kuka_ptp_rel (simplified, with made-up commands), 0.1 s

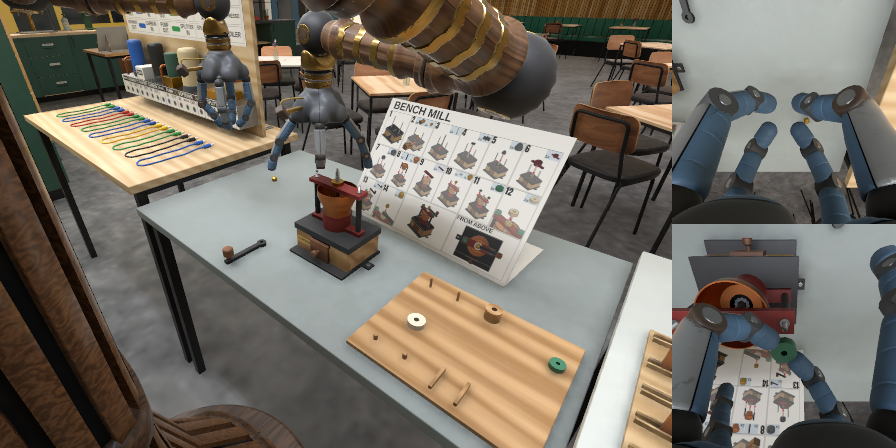R joints 20 66 -91 109 66 -96 44, 532 76 998, 0 0 -100, 71 70 0, 20, tips 0 -20 161, 116 0 177, -1 20 162, -115 0 177. L joints 81 82 -101 128 77 -87 3, 501 392 1049, 0 0 -100, -71 71 0, 31, tips 0 25 179, 25 0 179, 0 -25 179, -25 0 178. Torso joints 460. Base. Camera -72 -517 1343, 64 57 -52, 67 -74 0

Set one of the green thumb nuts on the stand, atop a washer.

R: PTP_REL {A1 -0.01, A2 -0.31, A3 -0.31, A4 0.14, A5 -0.37, A6 0.11, A7 0.22}
R: GRIP(5.6)
L: GRIP(30.5)
